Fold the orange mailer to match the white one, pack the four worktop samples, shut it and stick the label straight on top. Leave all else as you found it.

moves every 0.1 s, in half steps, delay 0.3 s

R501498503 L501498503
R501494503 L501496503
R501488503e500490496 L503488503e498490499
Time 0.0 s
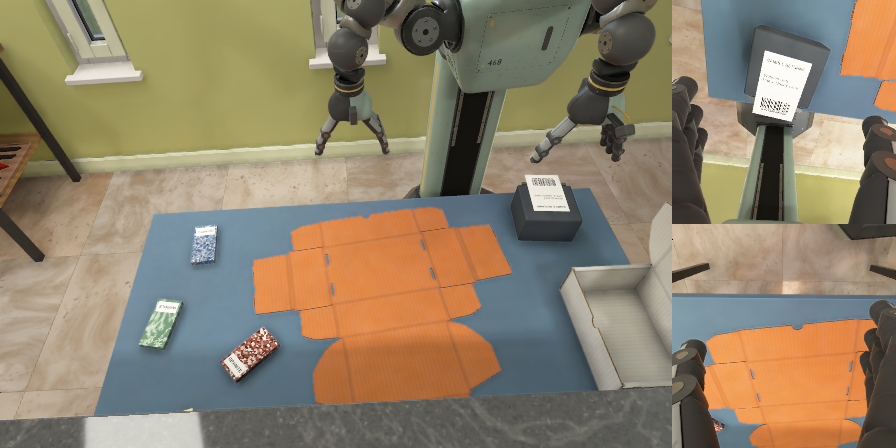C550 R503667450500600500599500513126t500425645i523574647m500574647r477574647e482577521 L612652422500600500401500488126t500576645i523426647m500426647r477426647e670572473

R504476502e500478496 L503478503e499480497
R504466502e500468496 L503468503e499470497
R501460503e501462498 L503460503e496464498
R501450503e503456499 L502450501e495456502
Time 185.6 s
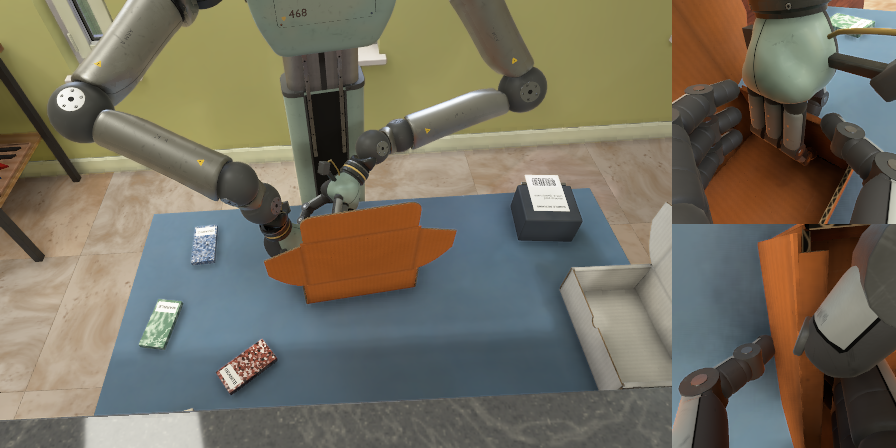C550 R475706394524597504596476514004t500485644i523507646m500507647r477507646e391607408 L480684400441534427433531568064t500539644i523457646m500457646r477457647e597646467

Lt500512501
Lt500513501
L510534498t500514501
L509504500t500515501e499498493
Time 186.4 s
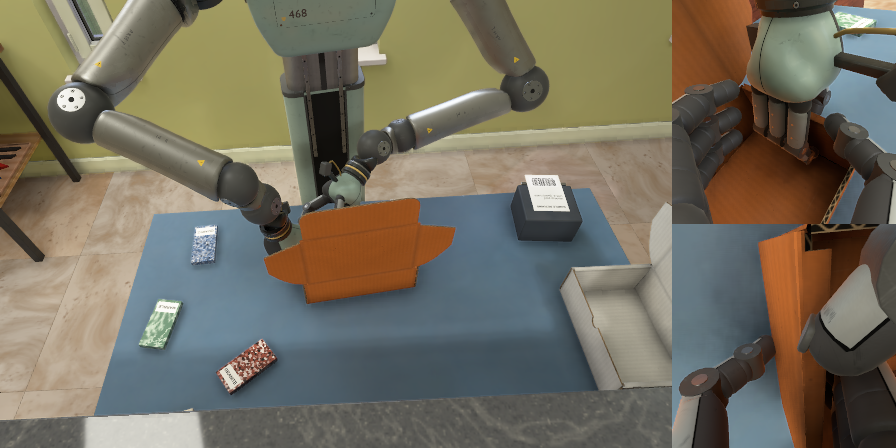C550 R475706394524597504596476514004t500486644i523507646m500507647r477507647e391607408 L482682399443537427434532568074t500549645i523457646m500457646r477457647e599645466

Rt500499500i500501500m500501500r500501500 L582482536500502500500t500495500i500502500m500502500r500502500
L583474519505510502500t500493500i500506500m500505500r500505500
Rt500499499i500500499 L582462501511518505500t500492500i500509500m500509500r500509500
Ri500500499m500501499r500501499 L586454494515522505500t500489500i500511500m500511500r500511500
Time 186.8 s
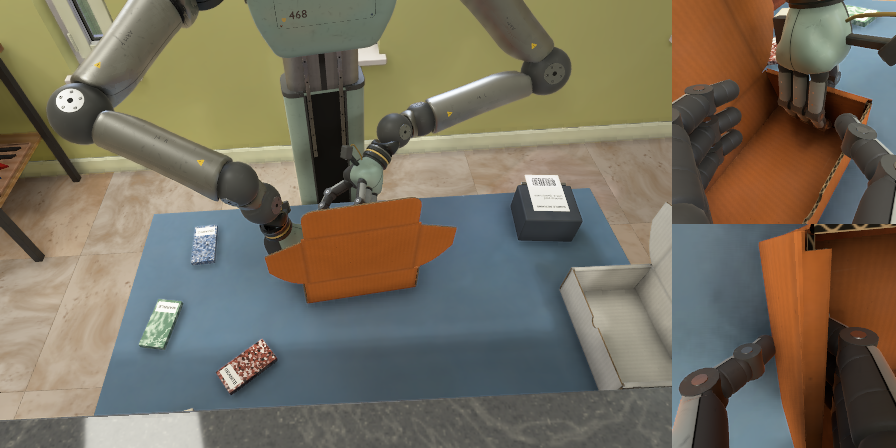C550 R475705394524597504596476514006t500485644i523508647m500508647r477508647e391607408 L498677406443537427435534568075t500550645i523457646m500457646r477457647e613635475

R499498502t500497500i500503500m500503500r500503500 L586454494517524505500t500489500i500511500m500512500r500512500
R499496502t500492501i500510500m500509500r500509500 L587454497516524507500t500489500i500510500m500510500r500511500
R499494502t500487501i500514500m500514500r500513500 L585454496516524509500t500488500i500505500m500505500r500505500
R499488502t500486501i500515500m500515500r500515500 L582452488516526509500t500492500i500501500m500501500r500501500
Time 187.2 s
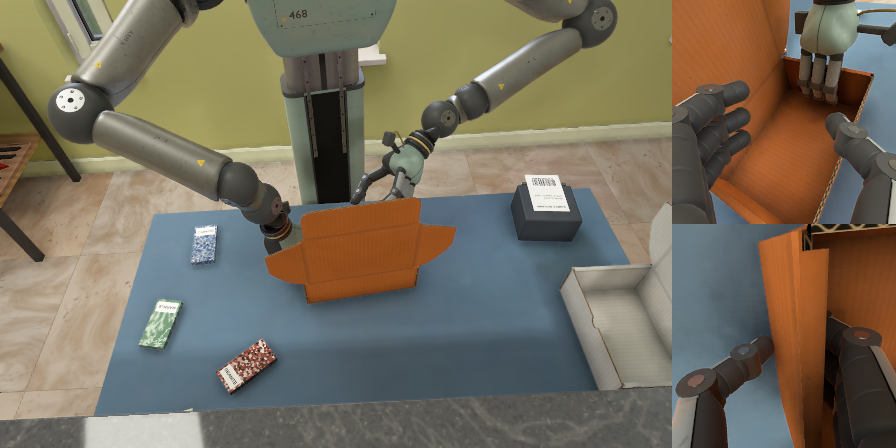C550 R475705394524597504596476514010t500483644i523509646m500510647r477510647e391607408 L516669406432542440445524580055t500540645i523468646m500468647r477468647e629610482

R497476501t500486501i500514500m500514500r500514500 L572450475515526511500t500494498i500503499m500504499r500504499
R497444501t500487500i500513500m500513500r500513500 L553446453512524512500t500499500i500501500m500501500r500502500
R494412504t500487500i500512500m500512500r500512500 L531444435512524512500t500496500i500502500m500502500e494492445
R478402510t500487500i500512500m500512500r500512500 L516442424512524512500t500494499i500502500m500502500r500502500e486498417
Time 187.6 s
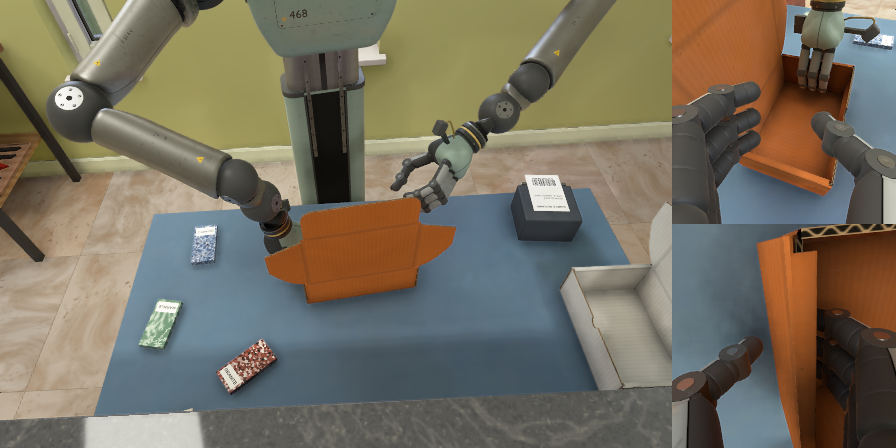C550 R475702394524597504596476514038t500470645i523525647m500525647r477525647e390605408 L534658404419542458459511590040t500530645i523473646m500473646r477473647e634595490

R454416519t500487500i500512500m500512500r500512500 L509444421511524514500t500499500i500500501m500501500r500500501
R426450529500500504500t500492500 L506444422511522516500t500499500r500501500
R407484538500500509500t500496500 L505448430510520513500i500500501m500499500r500499500
R399502541499502513500t500499500 L501466457505512509500i500501500
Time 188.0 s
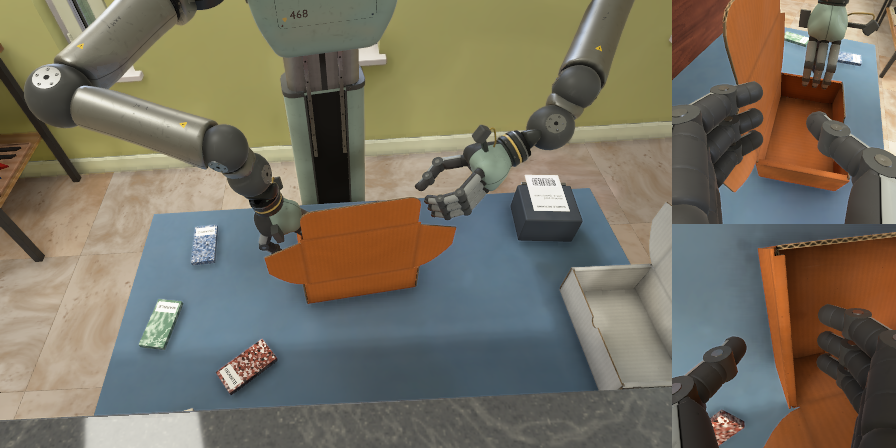C550 R471684396524597504596476514066t500456645i523539647m500539647r477539647e383596410 L539646388410536477475499597033t500526644i523475646m500476646r477476647e632594476

R399506541499502513500t500501500 L499488487501504503500
R401506542499500513500t500502500e445482555
R401504542499500513500
R401504542499502513500
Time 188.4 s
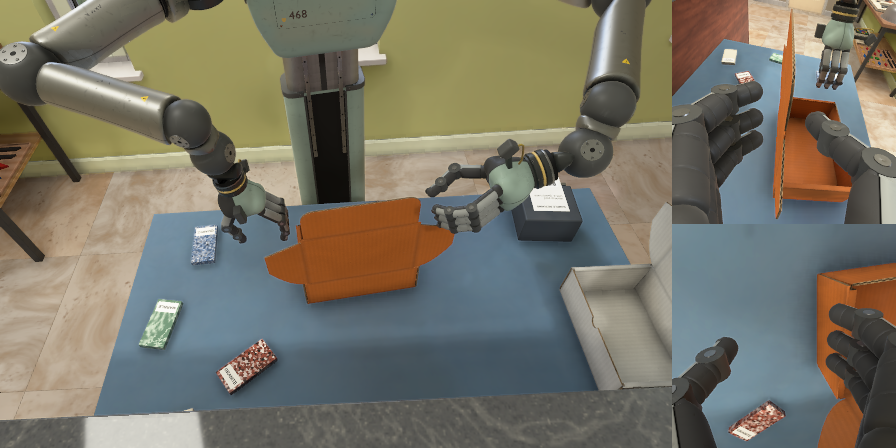C550 R449682403517599503598483514074t500452645i523543647m500544647r477544647e369593421 L539639378406531488485493599035t500527645i523475647m500475646r477475647e628595464

R400506539498502514500
R400508539498502514500
R408506536499502513500
R443502525
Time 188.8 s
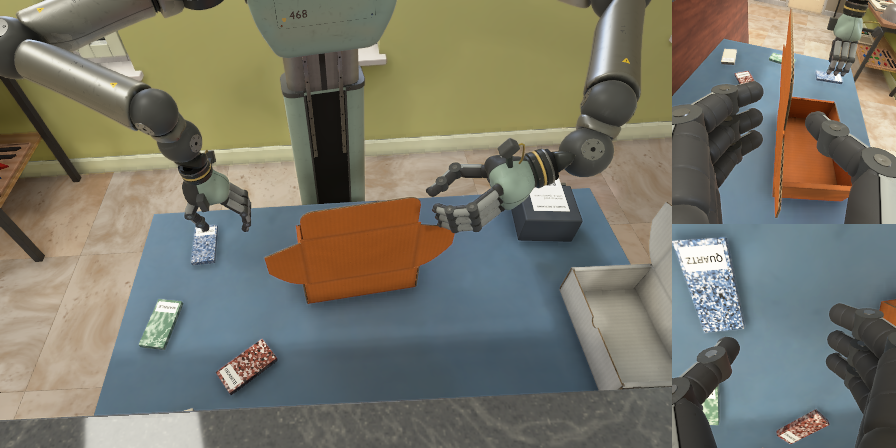C550 R427683412507600501599493513073t500454645i523544647m500544647r477544647e357589436 L540639379406531488485494599035t500527645i523475647m500475646r477475647e628595464

R483500510
R499500502
hold
hold
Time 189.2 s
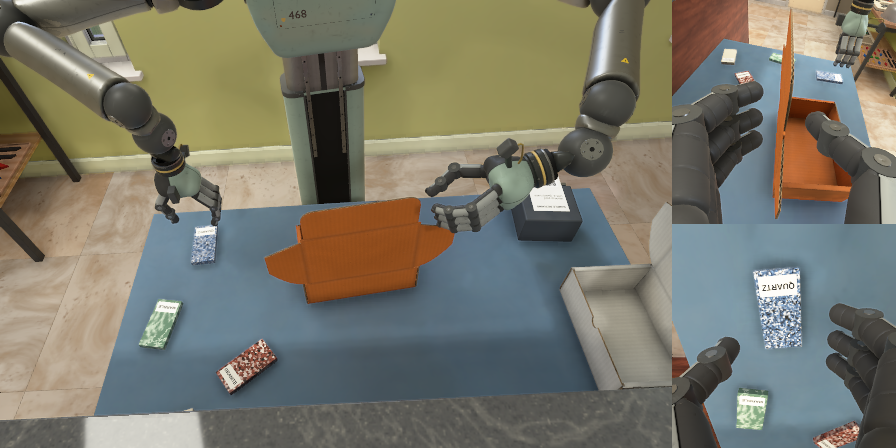C550 R414684417502600500599498512073t500454645i523544647m500544647r477544647e352587447 L539639379406531488485494599035t500527645i523475647m500475646r477475647e628595464

hold
hold
L498498504
hold
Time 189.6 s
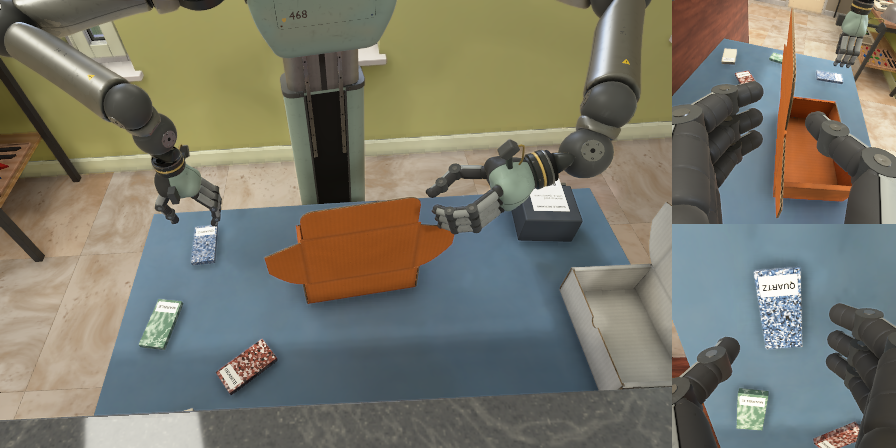C550 R414685417501600501599499512073t500454645i523544647m500544647r477544647e352587447 L539639378406531488485494599035t500527645i523475647m500475646r477475647e628595464

hold
R501528498
R500556496501502498500
R496568494
R496566494499502497500
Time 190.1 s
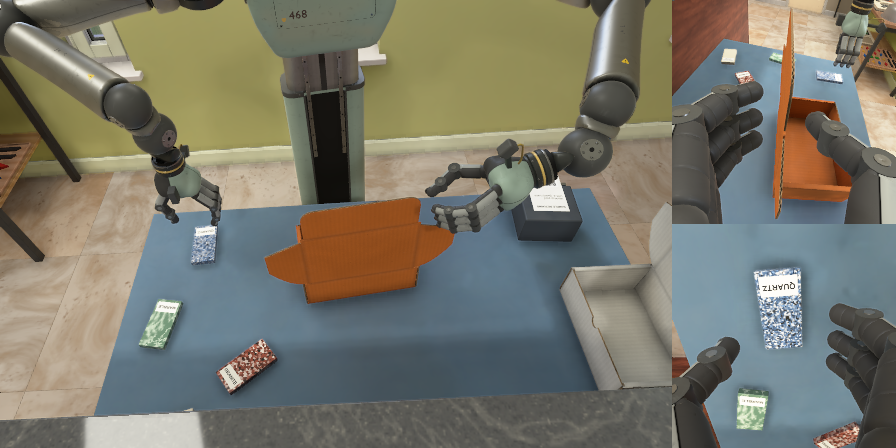C550 R414685416501600500599498512073t500454645i523544647m500544647r477544647e352588446 L539639378406531488485494599035t500527645i523475647m500475646r477475647e628595464

R498560499
R499548502 L500498504
R501526503
R501508503
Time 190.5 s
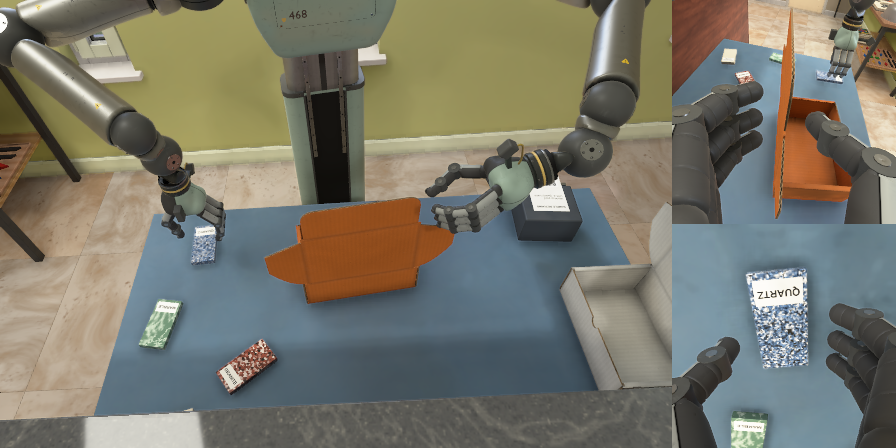C550 R414700415503600501599497510073t500454645i523544647m500544647r477544647e354593443 L539639378406531488485494599035t500527645i523475647m500475646r477475647e628595464

hold
hold
hold
R500502500
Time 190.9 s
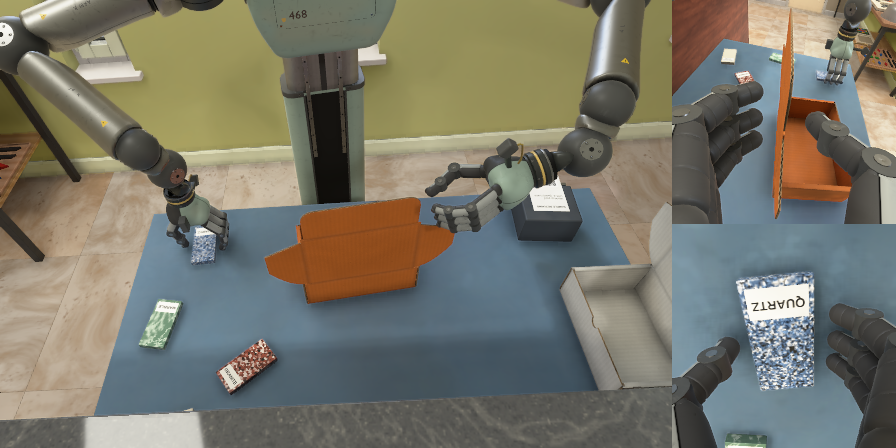C550 R414705415503600501599497511073t500454645i523544647m500544647r477544647e354594443 L539639379406531488485494599035t500527645i523475647m500475646r477475647e628595465

R500506500
R499508502e504498491
R501506503
R501498503
Rt500501500
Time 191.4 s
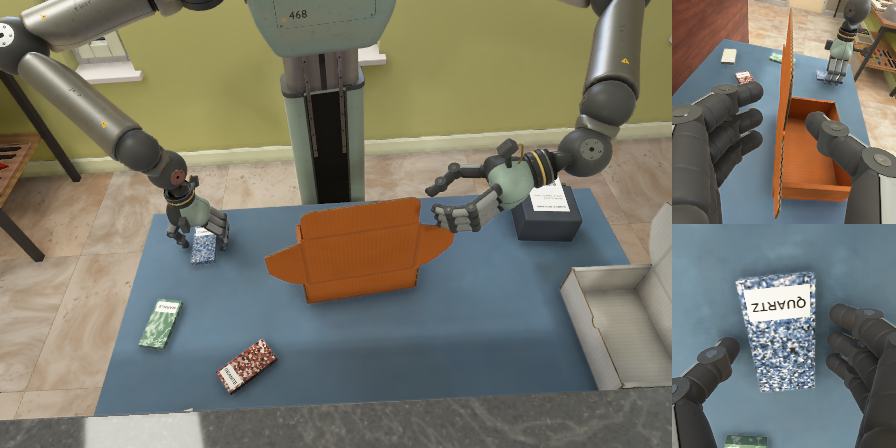C550 R414706415503600501599497510073t500454645i523544647m500544647r477544647e355594442 L539639379406531488485494599035t500527645i523475647m500475646r477475647e628595464

hold
R499500502
hold
hold
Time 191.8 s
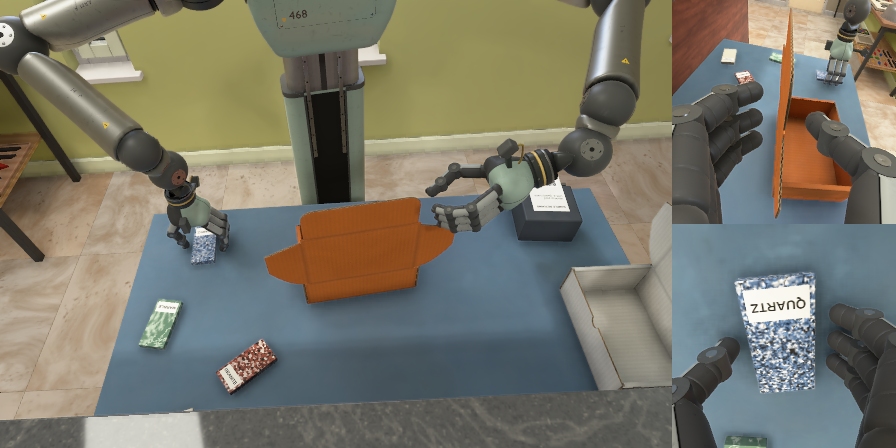C550 R414706415503600501599497510072t500454645i523544647m500544647r477544647e355594442 L539639379406531488485494599035t500527645i523475647m500475646r477475647e628595464

Rt500502500i500498500m500498500r500498500
Rt500506500i500494500m500495500r500495500
R501502503t500509500i500491500m500491500r500491500
Rt500512500i500489500m500489500r500489500
R501504503t500512500i500488500m500488500r500488500
Rt500512500i500488500m500488500r500488500
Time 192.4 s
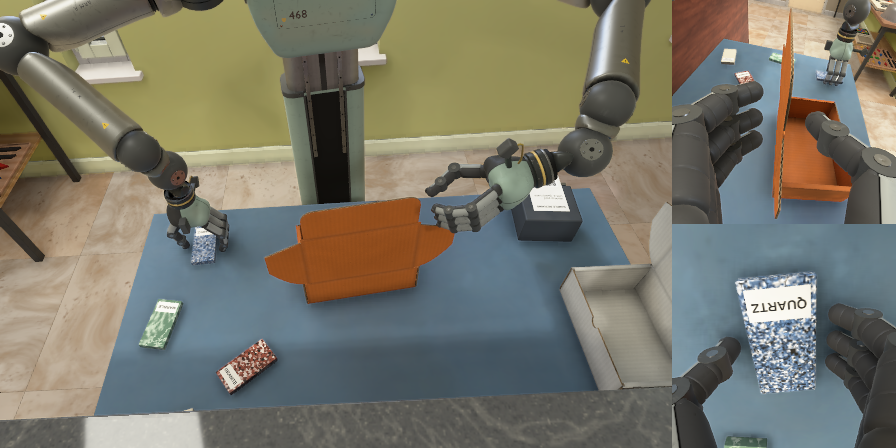C550 R414706415503600501599497510068t500456645i523541647m500541647r477541647e355594442 L539639379406531488485494599035t500527645i523475647m500475646r477475647e628595464

Rt500512500i500489500m500489500r500489500
Rt500505499i500500499m500499499r500499499
Rt500514497i500498498m500497498r500497498
Rt500521495i500494498m500494498r500494498
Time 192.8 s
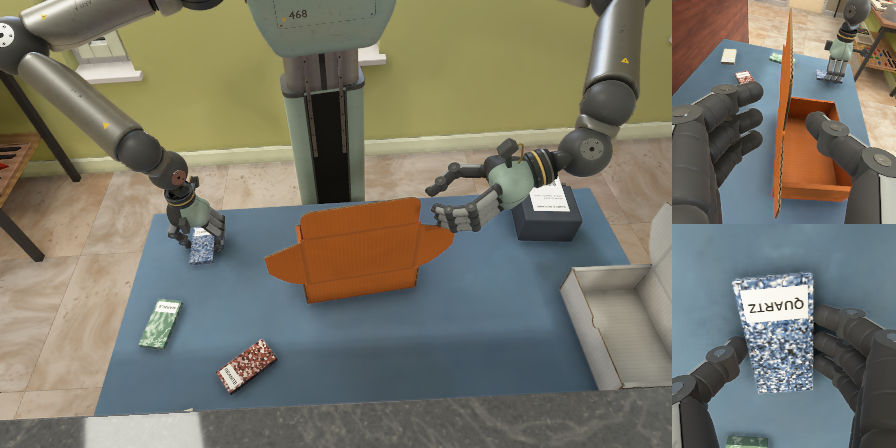C550 R414706415502600500599498510051t500461645i523529647m500529647r477530647e355594442 L539639379406531488485494599035t500527645i523475647m500475646r477475647e628595464

Rt500522495i500492498m500491498r500492498
R503490503t500521495i500490498m500490498r500490498
R503472503m500489498
R500438500r500489498
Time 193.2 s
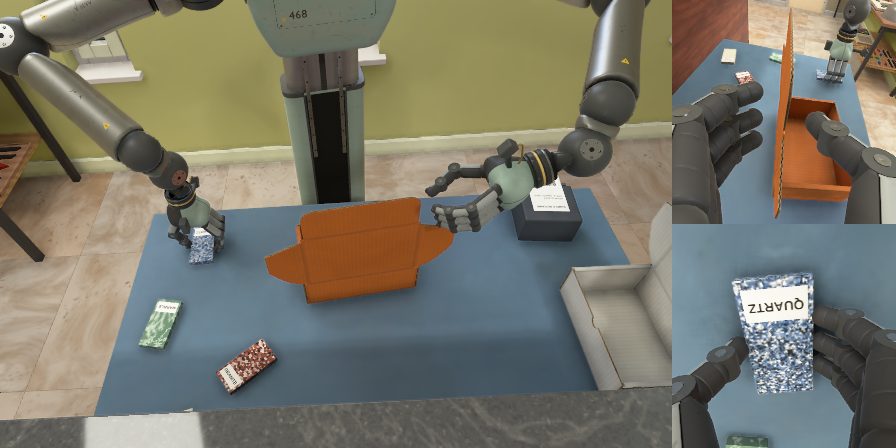C550 R414706415502600500599498510049t500463644i523530646m500530647r477530647e355594441 L539639379406531488485494599035t500527645i523475647m500475646r477475647e628595464

R502410501
R515402500
R531408498
R559438491
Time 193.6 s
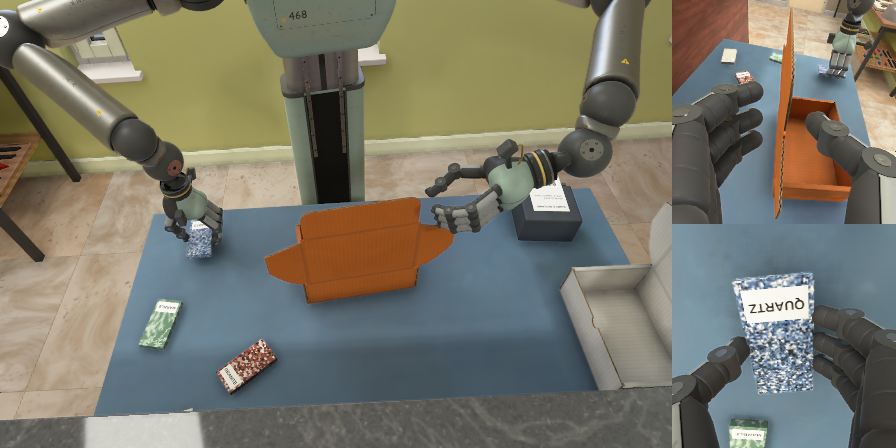C550 R414695415503600500599497511049t500464644i523530646m500530647r477530647e353590445 L539639379406531488485494599035t500527645i523475647m500475646r477475647e628595465

R583468484502498501500
R599488483e571496387
R601496483500498500500e585478387
R599498483e595466393
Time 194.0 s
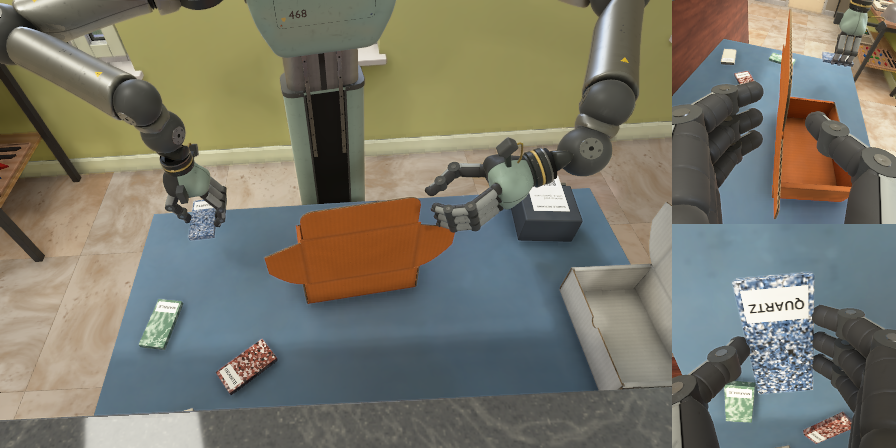C550 R426681413503600501599497511049t500464644i523530646m500530647r477530647e358589435 L539639379406531488485494599035t500527645i523475647m500475646r477475647e628595464

R598498486500498500500e601468405
R598498486e603480419
R599500484498498499500e608480429
R598498482498498499500e606482442 Le498496495
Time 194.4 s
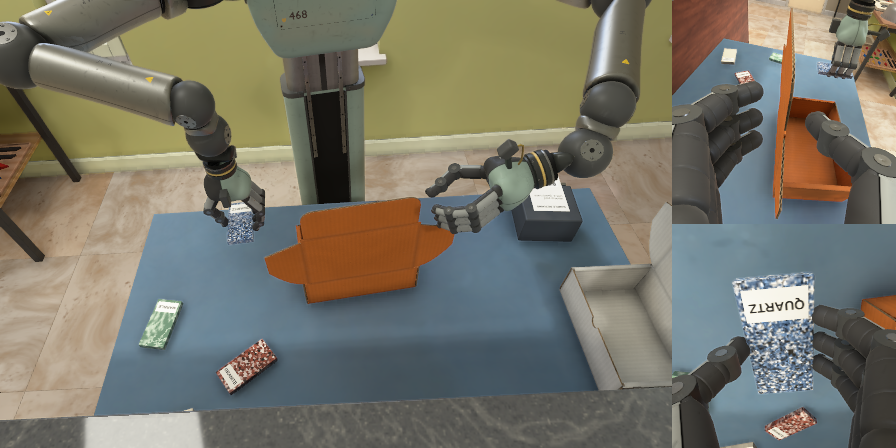C550 R448681409503600501599497512049t500464644i523530646m500530647r477530647e378583412 L539639379406531488485494599035t500527645i523475647m500475646r477475647e628595465

R597498484500498500500e600494452
R599498484500498500500e600502461
R597498484
R597498484
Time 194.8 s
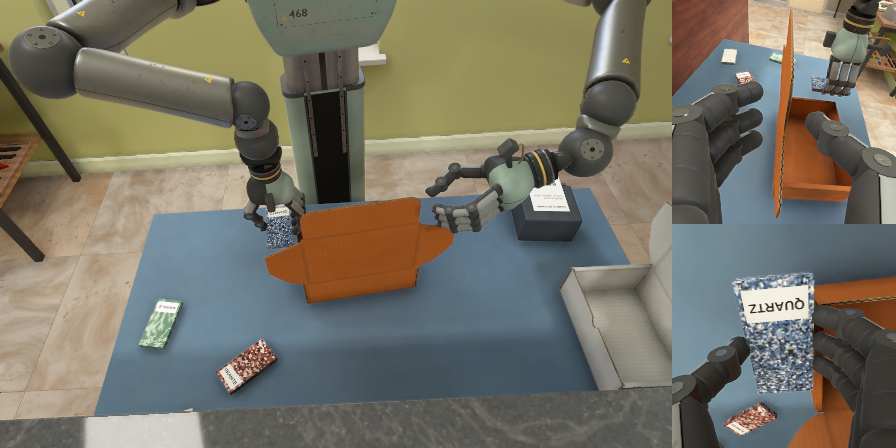C550 R469681405502600501599498514049t500464644i523530646m500530647r477530647e401580399 L539639379406531488485493599035t500527645i523475647m500475646r477475647e628594465

R597500484
R596500485
R590498485
R554498491
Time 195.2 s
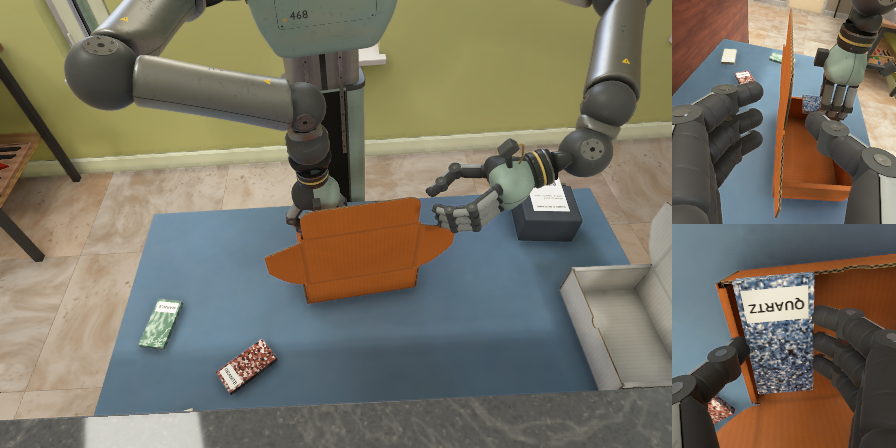C550 R491681401502600501599498514049t500464644i523530646m500530647r477530647e422581394 L540639379406531488485494599035t500527645i523475647m500475646r477475647e628594465

R516498498
hold
hold
hold
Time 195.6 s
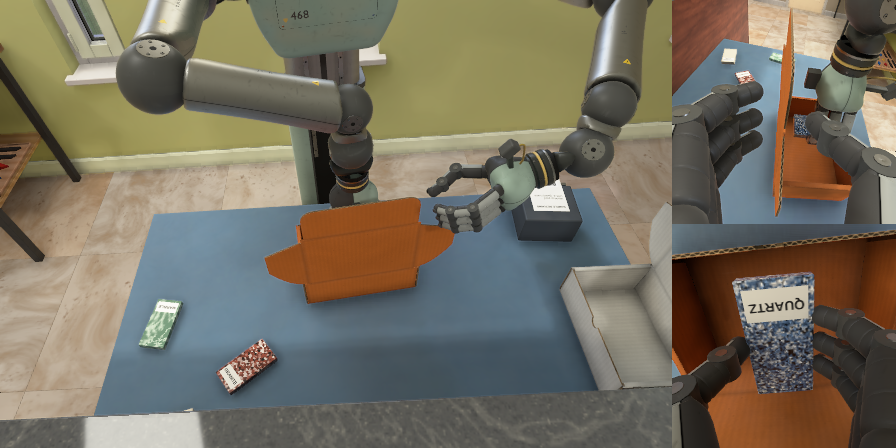C550 R504681399502600501599498514049t500464644i523530646m500530647r477530647e434583393 L540639379406531488485494599035t500527645i523475647m500475646r477475647e628594465

hold
R499536502e511518500
R499572502e514538502
R497572503
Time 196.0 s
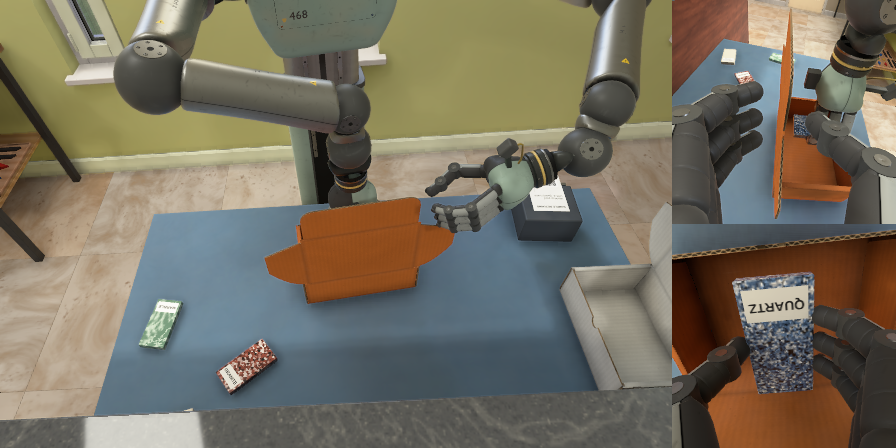C550 R504682399502600500599498514049t500464644i523530646m500530647r477530647e434583393 L540639379406531488485494599035t500527645i523475647m500475646r477475647e628594465

R496554500
R497544501
R497542503
R498534504
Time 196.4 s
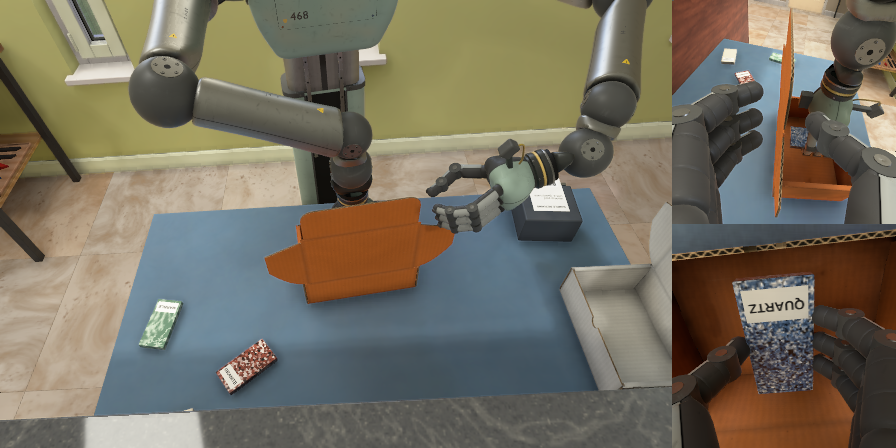C550 R504696399502600501599498514049t500464644i523530646m500530647r477530647e436591394 L540639379406531488485494599035t500527645i523475647m500475646r477475647e628595465

R499524502
R497512501
hold
hold
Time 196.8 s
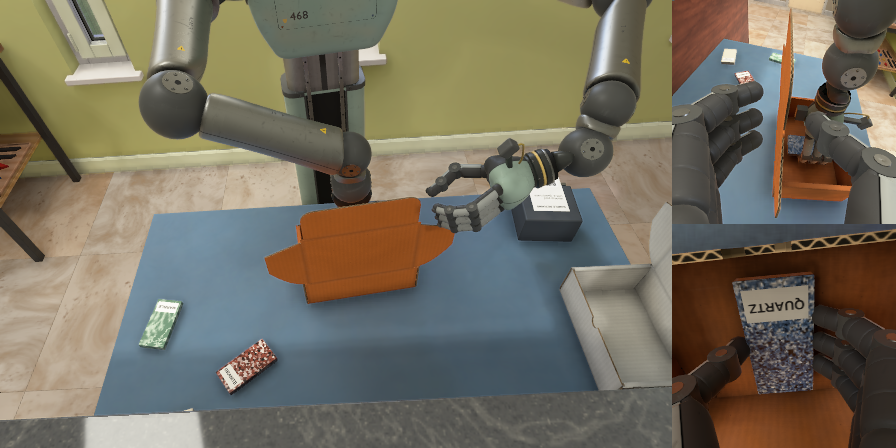C550 R504704399502600500599498514049t500464644i523530646m500530647r477530647e438596394 L540639379406531488485494599035t500527645i523475647m500475646r477475647e628595465

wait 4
R497496501
hold
hold
hold
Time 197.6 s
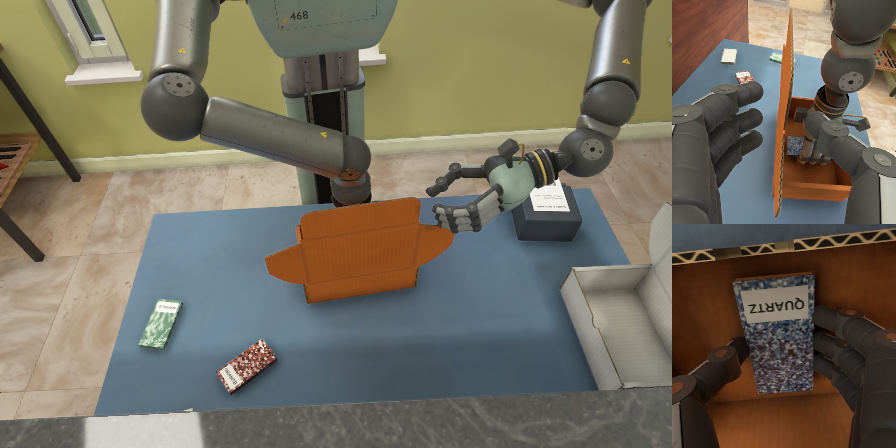C550 R504704399502600500599498514049t500464644i523530646m500530647r477530647e437596394 L540639379406531488485494599035t500527645i523475647m500475646r477475647e628595465

R497500501
R497504501
R497506503
R498508504
R499508502
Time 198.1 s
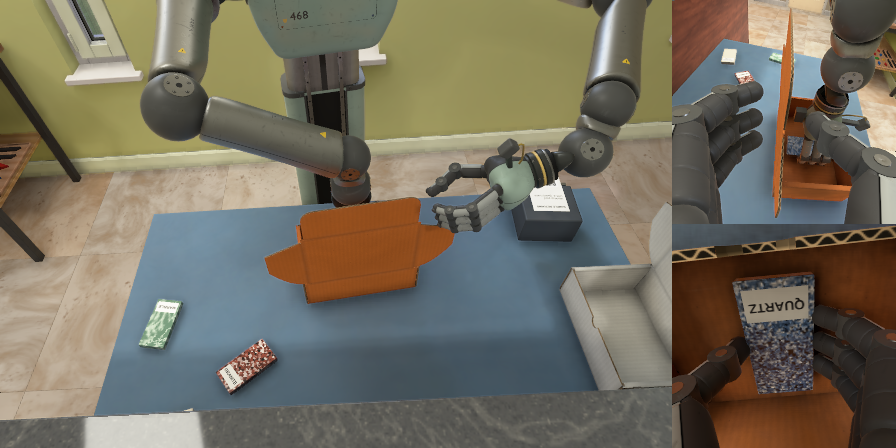C550 R504705399502600500599498514049t500464644i523530646m500530647r477530647e437596394 L540639379406531488485494599035t500527645i523475647m500475646r477475647e628595465

R497506501
R497498501
hold
hold
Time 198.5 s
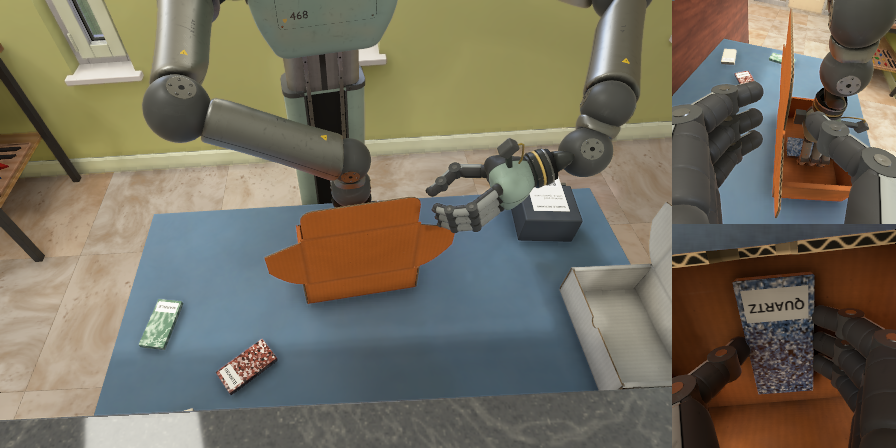C550 R504706399502600500599498514049t500464644i523530646m500530647r477530647e438597395 L540639379406531488485494599035t500527645i523475647m500475646r477475647e628595465

hold
hold
hold
Rt500510499i500495499m500494499r500494499
Rt500501500i500499500m500499500r500499500
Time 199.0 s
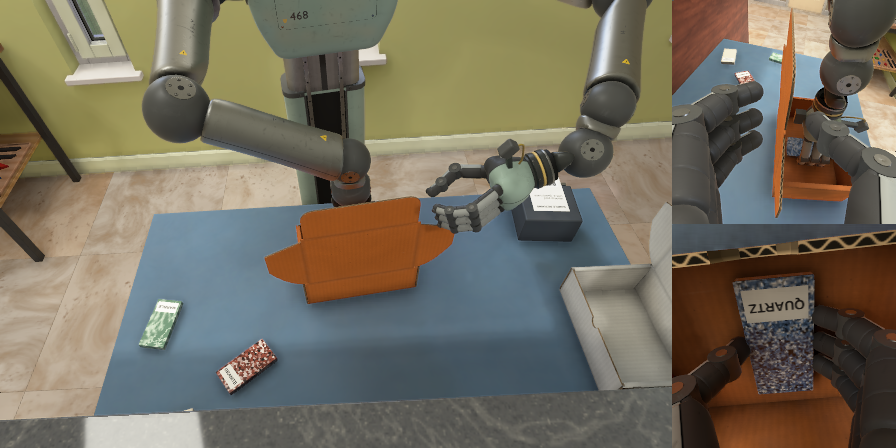C550 R504706399502600500599498514049t500464644i523530646m500530647r477530647e437597395 L540639379406531488485494599035t500527645i523475647m500475646r477475647e628595465

Rt500499500i500501500m500501500r500501500
hold
Rt500500499i500501500m500501500r500501500
Rt500499500i500501500m500501500r500501500
Rt500496500i500505500m500505500r500506500
Rt500492500i500509500m500510500r500510500
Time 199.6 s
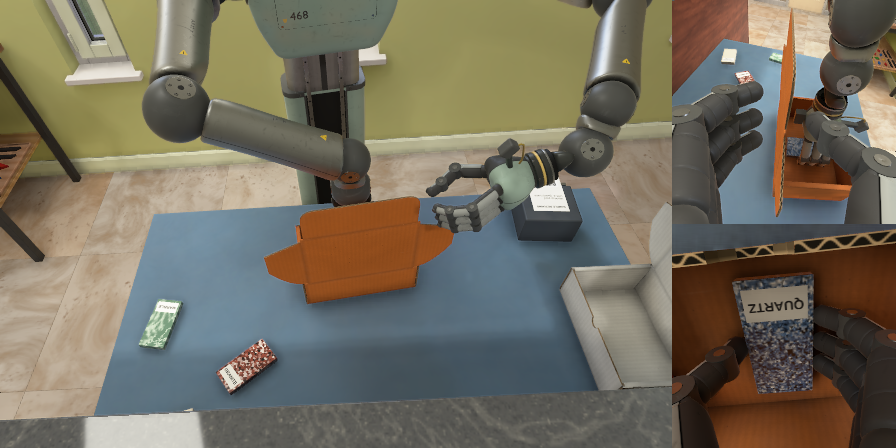C550 R504706399502600500599498514054t500461644i523532646m500532647r477532647e437597395 L540639379406531488485494599035t500527645i523475647m500475646r477475647e628595465

Ri500509500
Rt500496500
Rt500499500
Rt500502501
hold
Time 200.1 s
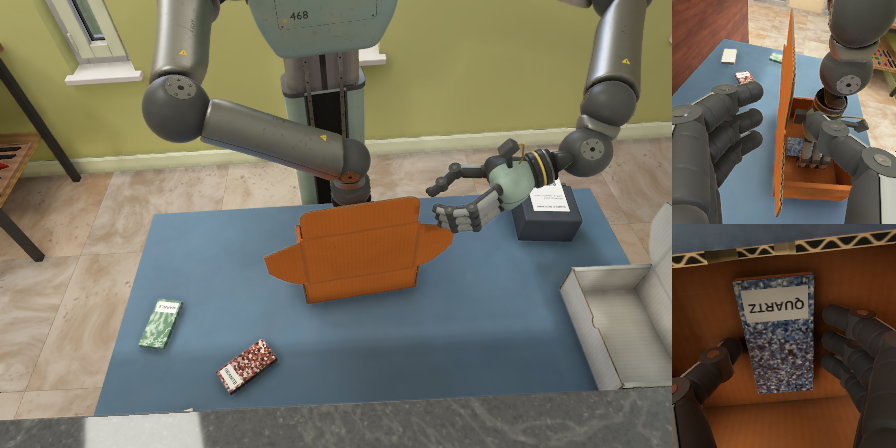C550 R504706399502600500599498514069t500455644i523540646m500541647r477541647e437597395 L540639379406531488485494599035t500527645i523475647m500475646r477475647e628595465

hold
Rt500502500
R499498502
hold
R497498501
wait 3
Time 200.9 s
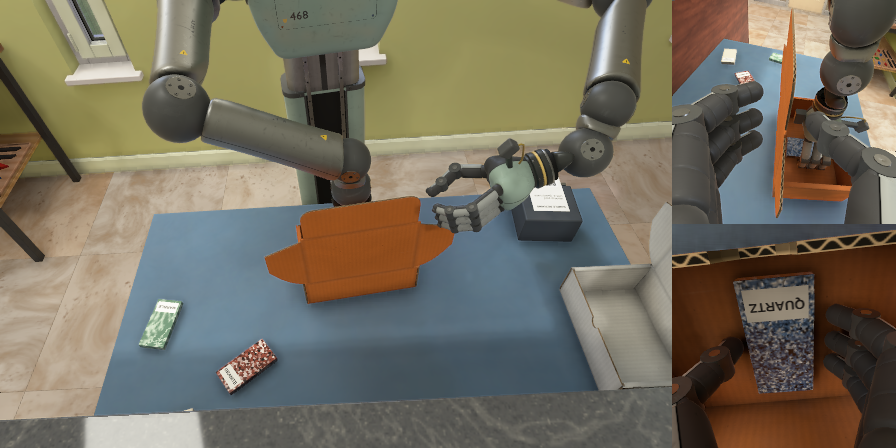C550 R504705399502600500599498514067t500457645i523541646m500541647r477541647e437597395 L540639379406531488485494599035t500527645i523475647m500475646r477475647e628595465

R499450502t500497500i500503500m500503500r500503500
R497404501
R485390500r500502500
R465402500e456436496
R432434496e433452499
R404466490e406472505
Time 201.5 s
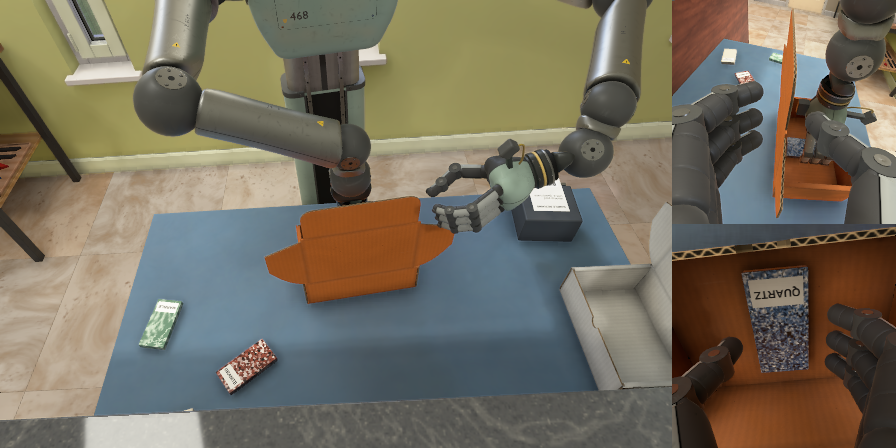C550 R503693399502600500599498514071t500455645i523543646m500543647r477544647e433588393 L540639379406531488485494599035t500527645i523475647m500475646r477475647e628595465

R391490489500502500500e396488513
R388498490500504500500e396492522
R390502491502508501500e402496529
R390500491502510501500e399494536
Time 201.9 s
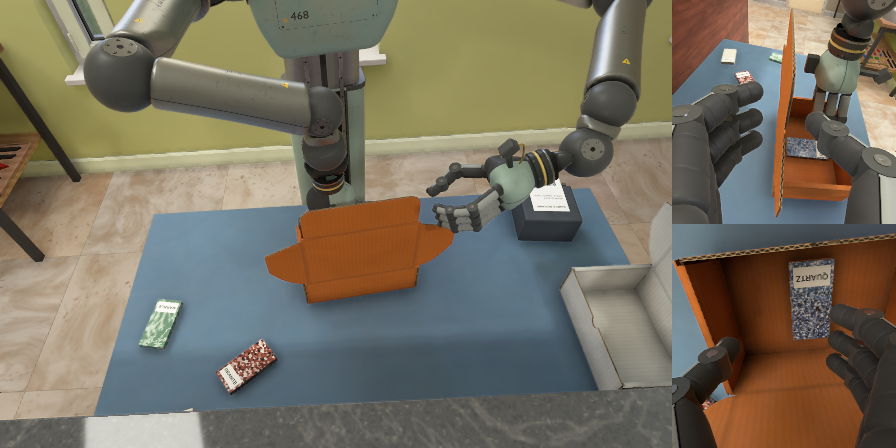C550 R487680397503600500599497514072t500454645i523544646m500544647r477544647e414581395 L540639379406531488485494599035t500527645i523475647m500475646r477475647e628595465

R388500490500510500500
R391502489499510502500
R390502487499510502500
R391502480500510500500
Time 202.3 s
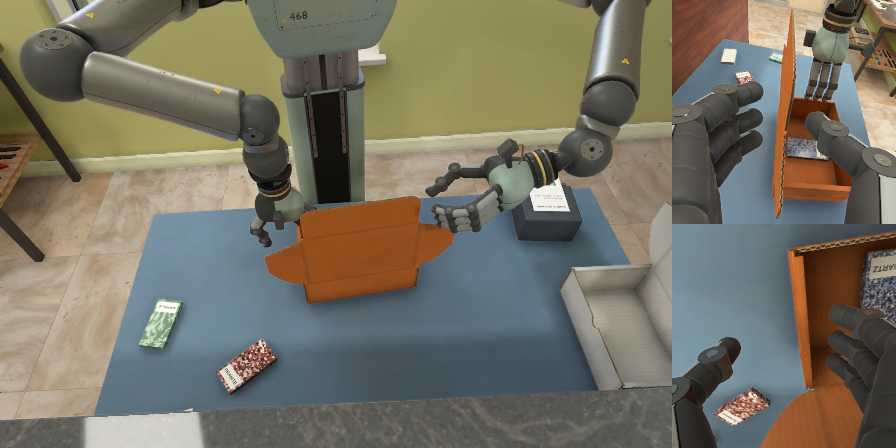C550 R463681394503600500600497508072t500454645i523544646m500544647r477544647e391579403 L540639379406531488485494599035t500527645i523475647m500475646r477475647e628595465

R395502469500510500500e435498554
R400504458499510502500e453492543
R407504448499510502500
R410504441500510500500
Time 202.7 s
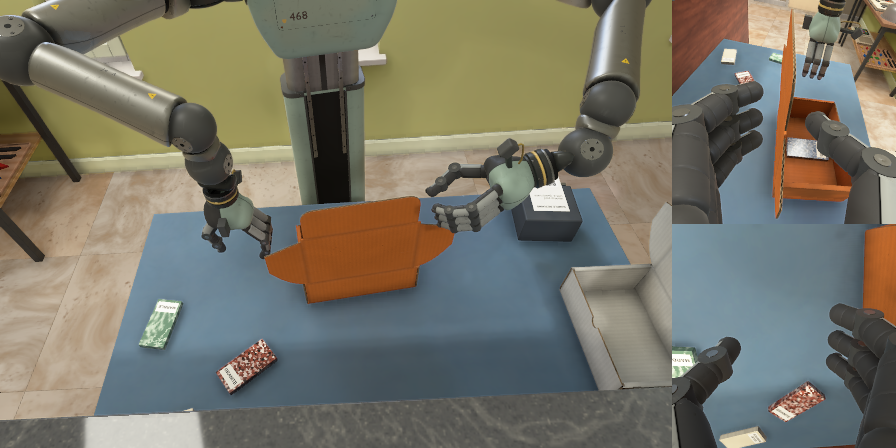C550 R440681390502600500600498501072t500454645i523544646m500544647r477544647e373580416 L539639379406531488485494599035t500527645i523475647m500475646r477475647e628595465

R411506439500510500500
R411506439499510502500
R411506439499510502500
R418504442499508502500
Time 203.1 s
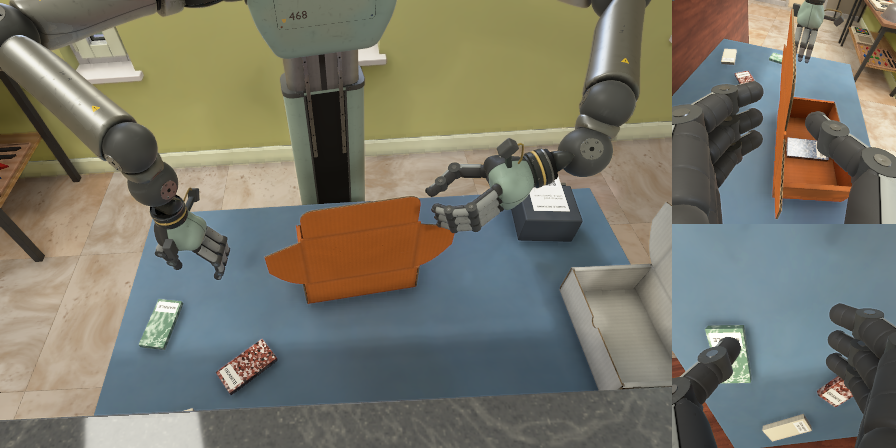C550 R419683378502600500600498493072t500454645i523544646m500544647r477544647e367580423 L539639379406531488485494599035t500527645i523475647m500475646r477475647e628595465

R450502465
R482500490
hold
hold
